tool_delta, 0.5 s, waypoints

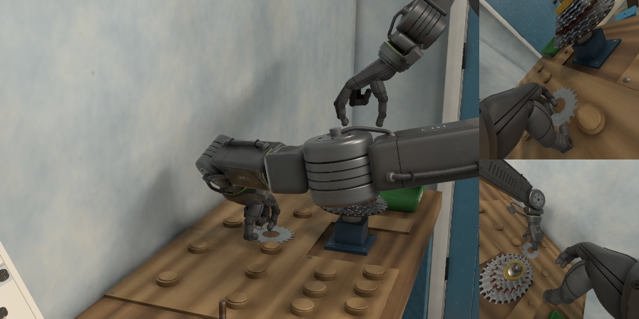R 225 279 1207, 0 100 0, -96 0 28, 50, tips 13 8 105, 20 70 105, 5 71 105, -8 34 56, -18 33 50. L 37 489 1159, 3 100 3, -58 4 -81, 23, tips 14 -14 90, 13 -64 92, 5 -37 63, -9 -34 55, -18 -33 50. Base. Camera 498, 0 28 96, 100 1 0

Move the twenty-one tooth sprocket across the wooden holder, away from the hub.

R500500500t500499500i500499500m500501500r500500500l500500500 L500501512500500500501t500501500i500500500m500500500r500500500l500500500 B500500500
